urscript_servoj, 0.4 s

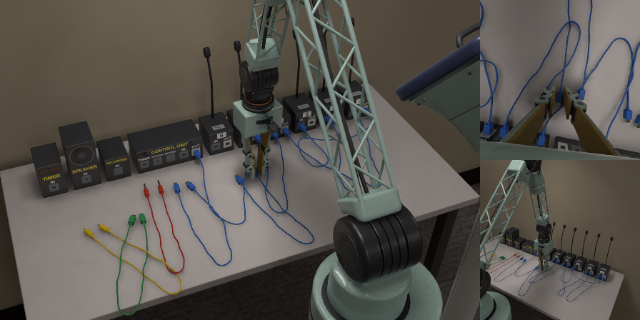R joints 89 38 126 1 16 -5, 42 -603 27, 0 0 -100, 100 10 0, 21. Torso joints 52. Base. Camera 625 729 1317, -28 -70 -65, -93 37 0
servoj([1.5526, 0.6604, 2.2061, 0.0115, 0.2795, -0.0896])
rq_move(225)
set_torso([0.052])
set_base([0.000, 0.000, 0.0000])

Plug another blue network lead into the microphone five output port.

servoj([1.5524, 0.6616, 2.2023, 0.0117, 0.2802, -0.0896])
set_base([0.000, 0.000, 0.0005])
